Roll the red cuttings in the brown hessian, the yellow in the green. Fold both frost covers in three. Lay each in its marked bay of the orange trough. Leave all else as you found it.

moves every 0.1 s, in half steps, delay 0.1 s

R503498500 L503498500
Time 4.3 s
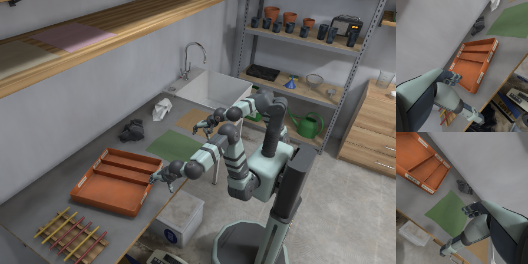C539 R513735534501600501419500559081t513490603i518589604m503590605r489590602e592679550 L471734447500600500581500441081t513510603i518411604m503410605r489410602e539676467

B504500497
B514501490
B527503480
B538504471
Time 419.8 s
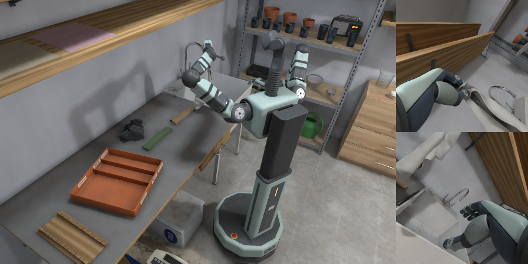C539 R605745688458583538439444556066t513500604i518579605m504579605r490579602e665661656 L519665667490562578508579439000t514461602i519451606m504450604r490461600e498659552

Lr500501500 B497466576
B497466577
B498466576
Lr500499500 B498468572
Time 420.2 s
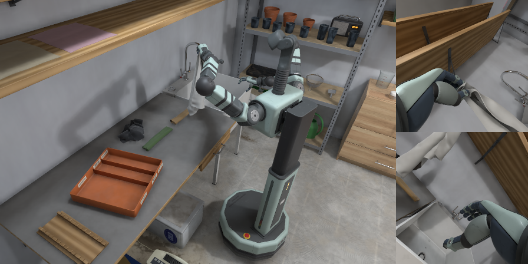C539 R589745690451583527428444540066t513500604i518579605m504579605r490579602e654661673 L509665650472562573522579442000t514461602i519451606m504450604r490461600e516659533

B498470567
B498473559
Lr500501500 B498477550
B498483540
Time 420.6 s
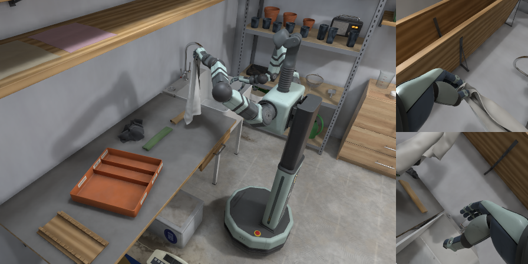C539 R575745689446583517421444525066t513500604i518579605m504579605r490579602e641661685 L504665635458562567533579448000t514461602i519451606m504451604r490460600e534659520

B498488529
Lr500499500 B499493516
hold
hold
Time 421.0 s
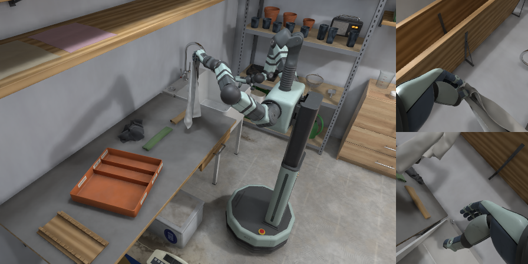C539 R569745688445583513420444519066t513500604i518579605m504579605r490579602e635661690 L503665628454562563537579450000t514461602i519451606m504451604r490461600e544659516

Lr500501500
hold
hold
Lr500499500
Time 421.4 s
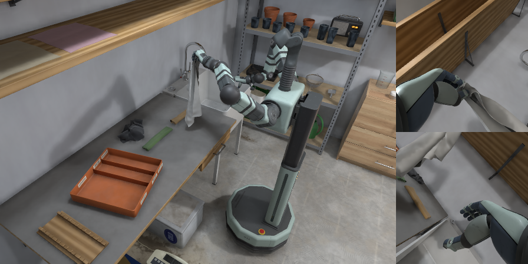C539 R569745688445583513420444519066t513500604i518579605m504579605r490579602e635661690 L503665628454562563537579450000t514461602i519451606m504451604r490461600e543659516

hold
hold
Lr500501500
hold
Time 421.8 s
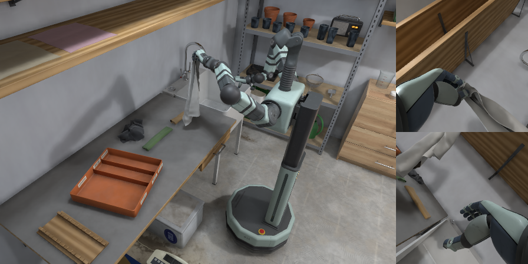C539 R569745688445583513420444520066t513500604i518579605m504579605r490579602e635661690 L503665628454562563537579450000t514461602i519451606m504451604r490460600e544659516

hold
Lr500499500
hold
hold
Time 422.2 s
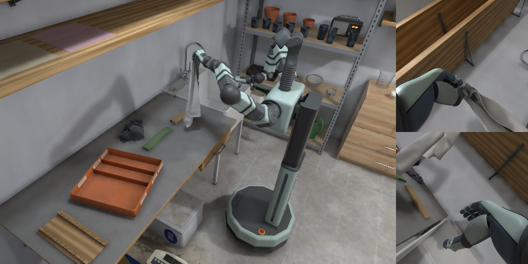C539 R569745688445583513420444519066t513500604i518579605m504579605r490579602e635661690 L503665628454562563537579450000t514461602i519451606m504451604r490461600e544659516

Lr500501500
hold
hold
Lr500499500
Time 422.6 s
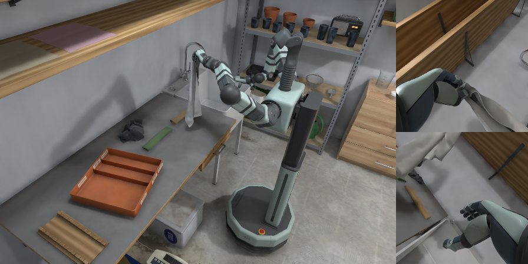C539 R569745688445583513420444519066t513500604i518579605m504579605r490579602e635661690 L503665628454562563537579450000t514461602i519451606m504451604r490461600e544659516

hold
hold
Lr500501500
hold
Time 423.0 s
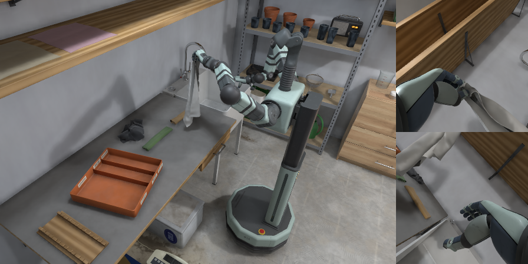C539 R569745688445583513420444519066t513500604i518579605m504579605r490579602e635661690 L503665628454562563537579450000t514461602i519451606m504451604r490460600e544659516

hold
Lr500499500
Lr500498501
hold
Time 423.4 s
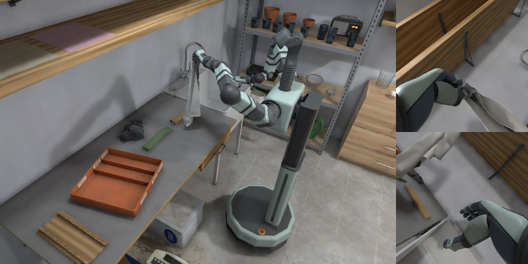C539 R569745688445583513420444519066t513500604i518579605m504579605r490579602e635661690 L503665628454562563537579450000t514461602i519451606m504451604r490461600e544659516

Lr500501500
hold
Lr500501499
Lr500499500
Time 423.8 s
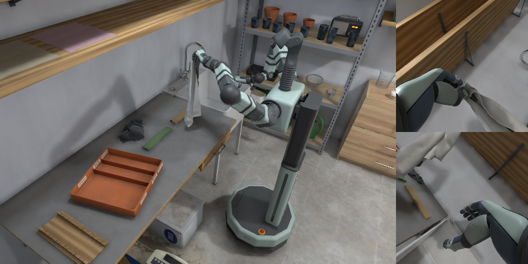C539 R569745688445583513420444519066t513500604i518579605m504579605r490579602e635661690 L503665628454562563537579450000t514461602i519451606m504451604r490461601e544659516

hold
Lr500501500
hold
hold
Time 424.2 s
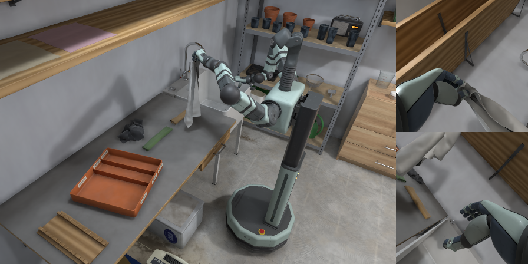C539 R569745688445583513420444519066t513500604i518579605m504579605r490579602e635661690 L503665628454562563537579450000t514461602i519451606m504451604r490461600e544659516

Lr500498501
hold
hold
hold
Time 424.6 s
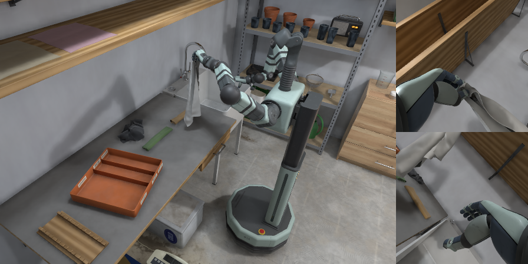C539 R569745688445583513420444519066t513500604i518579605m504579605r490579602e635661690 L503665628454562563537579450000t514461602i519451606m504451604r490460601e544659516

Lr500501499
hold
hold
Lr500501499
hold
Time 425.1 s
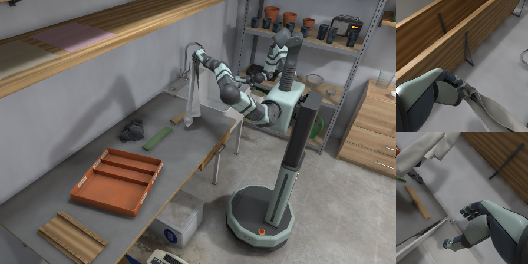C539 R569745688445583513420444519066t513500604i518579605m504579605r490579602e635661690 L503665628454562563537579450000t514461602i519451606m504451604r490461600e544659516

hold
hold
hold
hold
hold
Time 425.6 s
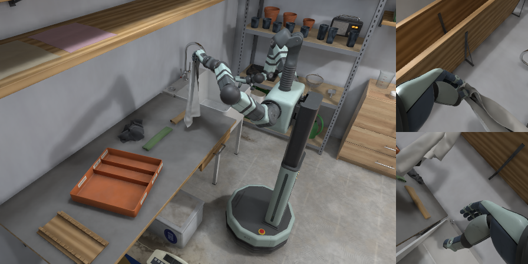C539 R569745688445583513420444519066t513500604i518579605m504579605r490579602e635661690 L503665628454562563537579450000t514461602i519451606m504451604r490461600e544659516

hold
hold
hold
hold
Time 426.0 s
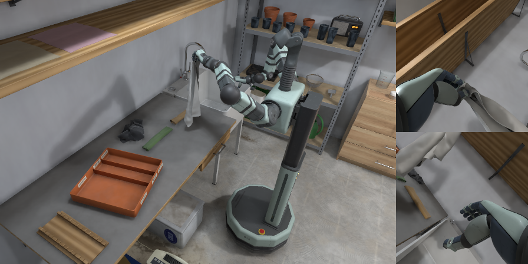C539 R569745688445583513420444519066t513500604i518579605m504579605r490579602e635661690 L503665628454562563537579450000t514461602i519451606m504451604r490461600e544659516

hold
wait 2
L503498500
L500498503 B498501500
L500498506 B497503500
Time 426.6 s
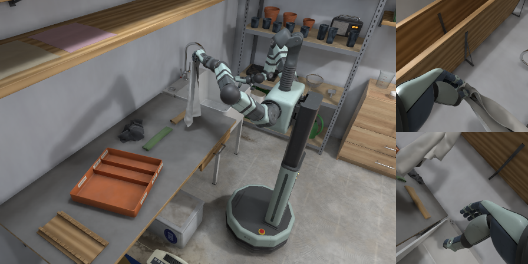C539 R569745688445583513420444519066t513500604i518579605m504579605r490579602e635661690 L503665629454562563537579450000t514461602i519451606m504451604r490461600e544659516

L498498507 B496504500
L497498508 B494505500
L494500511 B493505500
L496500515 B492506500
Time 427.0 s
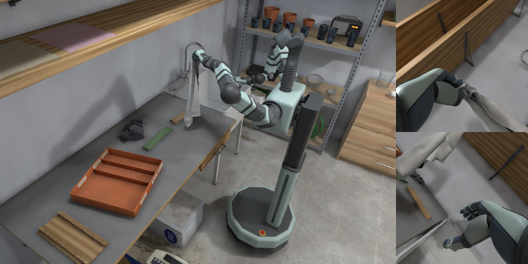C539 R570745685445583513420444520066t513500604i518579605m504579605r490579602e636661688 L503665629454562563537578450000t514461602i519451606m504451604r490461600e544658516

L494498520 B491507500
L493500524 B490508500
L493498524 B489509500
L493498524 B488509500
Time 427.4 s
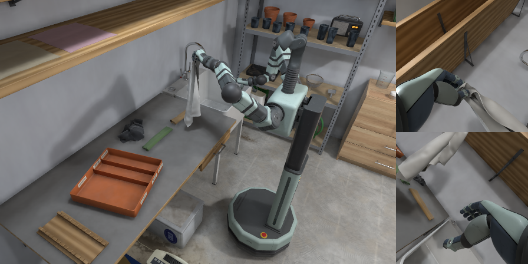C539 R572745680445583513420444520066t513500604i518579605m504579605r490579602e638661683 L503665629454562563537578450000t514461602i519451606m504451604r490461600e545657516

L491498525 B488509500
L490500527 B488510500
L490500530 B487510500
L490500530 B487510500
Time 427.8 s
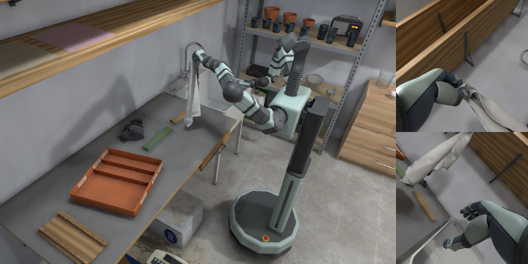C539 R575745674445583513420444520066t513500604i518579605m504579605r490579602e640661677 L503665629454562563537578450000t514461602i519451606m504451604r490461600e546656516

L493498527 B487510500
L493498527 B488510500
L490498527 B488510500
L490500527 B488510500
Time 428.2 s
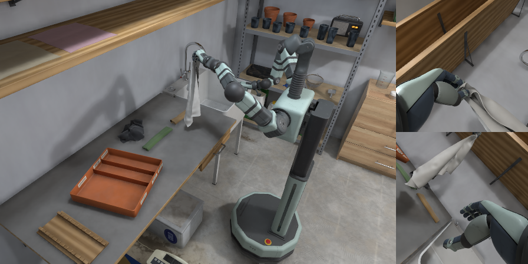C539 R577745667445583513420444519066t513500604i518579605m504579605r490579602e643661670 L503665629454562563537578450000t514461602i519451606m504451604r490461600e548656517

L490500524 B488509500
L493498521 B489508500
L495498521 B490508500
L497498520 B491507500
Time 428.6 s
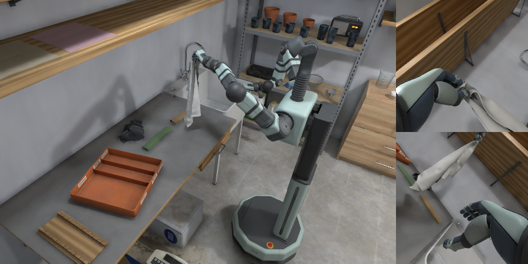C539 R579745661445583513420444519066t513500604i518579605m504579605r490579602e645661664 L503665629454562563537578450000t514461602i519451606m504451604r490461600e550656517

L494498517 B493506500
L493498513 B494505500
L497500511 B495504500
L498500507 B496503500
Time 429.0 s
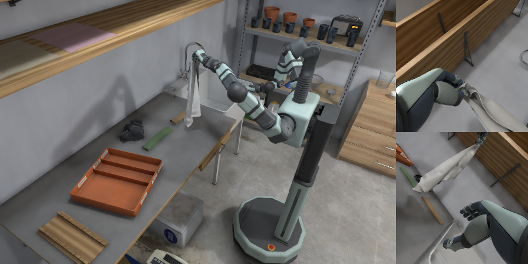C539 R581745658445583513420444520066t513500604i518579605m504579605r490579602e647661660 L503665629454562563537578450000t514461602i519451606m504451604r490461600e551657518

L500498503 B497502500
hold
L501498499
hold
